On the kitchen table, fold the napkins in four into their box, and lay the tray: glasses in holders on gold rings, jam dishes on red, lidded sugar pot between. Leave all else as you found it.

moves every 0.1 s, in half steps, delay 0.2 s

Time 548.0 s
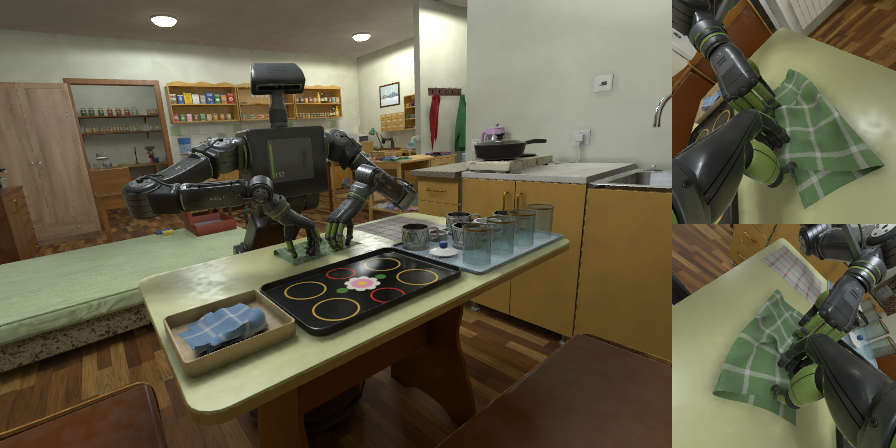C513 R470578496500600500586500551025t515527625i521567626m504568626r488568622l473570609e376528474 L499578509500600499585501553029t515476624i521432626m504433625r488432621l472431609e559557578

Rt500504500i500492499m500495500r500494500l500495500 Lt500495500i500507500m500505500r500504500l501505500
Ri500499499m500495500r500494500l500495500 Lt500495500i500508499m500505500r500504500l501505500
R497504500t500503500m500495500r500494500l500495500 L503504503t500495500i500502499m500505500r500504500l500505500
Rt500504500m500495500r500494500l500495500 Lt500495500m500505500r500504500l500505500
Rt500504500i500501500m500495500r500494500l500495500 Lt500495500m500505500r500504500l500505500
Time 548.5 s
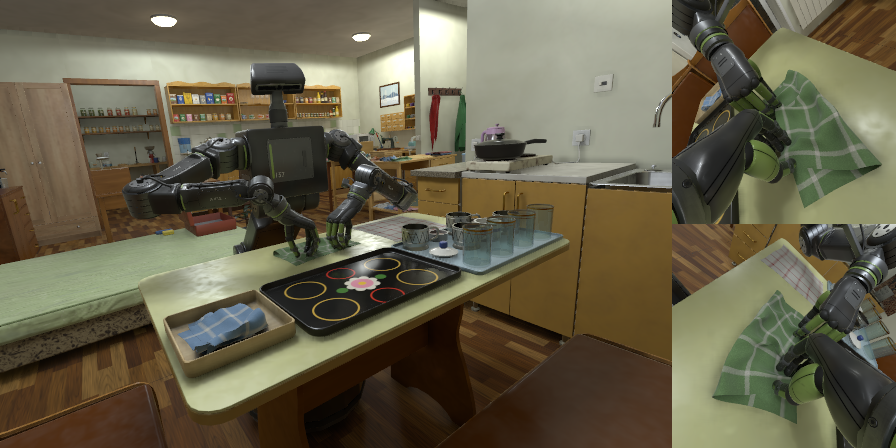C513 R470578496500600500586500551012t515533624i521561625m504560625r488559622l472562609e376528474 L499578509500600500585501553016t515470624i521438626m504440625r488438621l473439609e559557578

R498504501t500504500i500501500m500495500r500494500l500495500 Lt500494500m500505500r500504500l500505500
Rt500505500m500495500r500494500l500495500 Lt500494500m500506500r500504500l500505500
Rt500506500m500494500r500495499l500495500 Lt500493500m500506500r500504500l500505500
Rt500501499i500501500m500494499l500495500 Lt500492499m500506499r500504500l500505500
Rt501506498i500499500m500497499r500504500l500501500 Lt500494499m500503499r500504500l500503500
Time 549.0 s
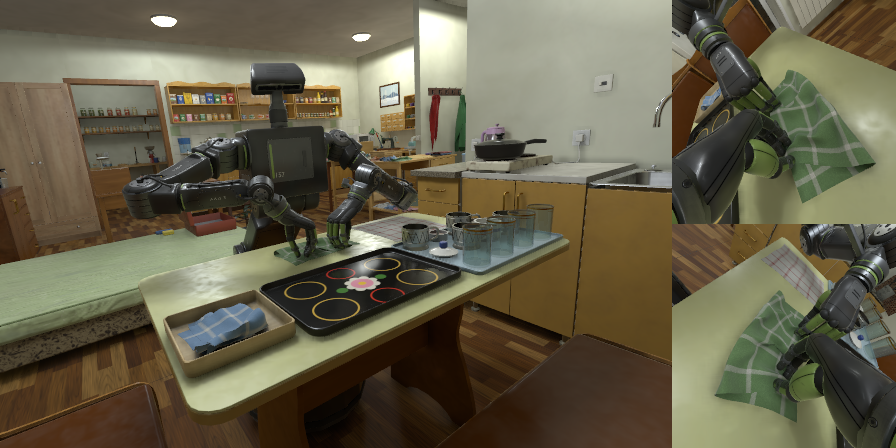C513 R470578496500600499586501551008t515536625i521563625m504555626r487550622l472555609e376528474 L499578509500600500585500553008t515465625i521437625m504447626r488443621l472446609e559556578

Rt501513496i499495499m500496498r500504500l501502500 Lt501489497i500504499m500503499r500504500l500499500
R497504500t502520493i499492498m500495497 Lt501484494i499508498m500504498
Rt502520493i499492498 L498502501t502480492i499510497m501505497
Rt502515494m501495498 Lr500501500
L498504501
